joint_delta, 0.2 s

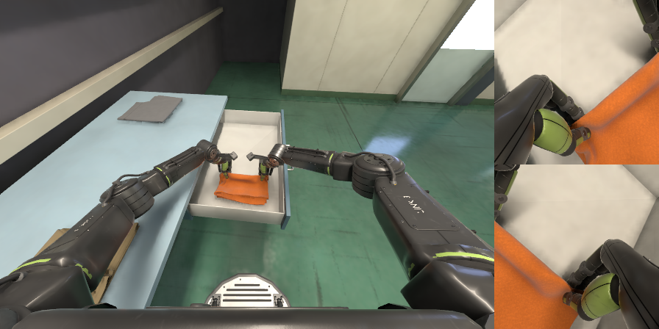R joints 73 18 -104 62 65 -43 56, 588 -69 736, -21 11 -97, 98 10 -20, 3, tips 16 29 124, 21 47 125, 3 48 126, -13 47 121, -28 49 109. L joints 58 17 -69 53 59 -53 18, 602 96 732, -24 -7 -97, -93 30 21, 3, tips 17 -29 124, 21 -48 125, 4 -47 126, -13 -47 122, -28 -49 110. Torso joints 410. Base. Head 0 49. Camera 103 0 1376, 66 0 -75, 0 -100 0

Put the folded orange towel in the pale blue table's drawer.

R494491503479512503482497t505541480i497478488m502487492r500501500 L503488500476504500488497t504459480i497523488m501512493r500500500l500500500 B500500500 E500500
